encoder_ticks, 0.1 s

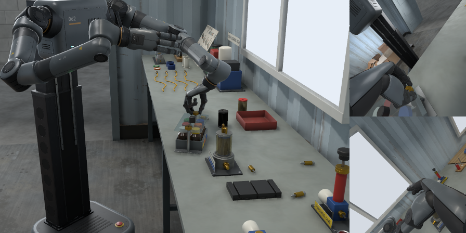R joints 34 46 -15 92 -79 47 -139, 614 -66 473, -8 97 -22, 100 7 -7, 96, tips 17 -13 122, 29 106 123, 6 107 125, -18 107 121. L joints 52 47 -57 73 101 -103 -124, 523 251 114, -1 1 -100, 92 39 0, 15, tips 22 -29 123, 25 -60 124, 6 -62 124, -14 -43 57. Torso joints 759. Base. Camera 1546 -1157 692, -59 73 -33, 78 63 0
2440,2566,1872,3091,1151,2584,472,96,17,-13,122,29,106,123,6,107,125,-18,107,121,2640,2582,1396,2874,3193,879,639,15,22,-29,123,25,-60,124,6,-62,124,-14,-43,57,759,0,0,2048

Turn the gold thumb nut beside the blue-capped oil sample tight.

2439,2566,1873,3092,1152,2585,471,96,17,-13,122,29,106,124,6,107,125,-18,107,121,2641,2582,1396,2878,3192,880,641,0,18,-60,110,23,-44,118,6,-46,117,-13,-43,56,759,0,0,2048
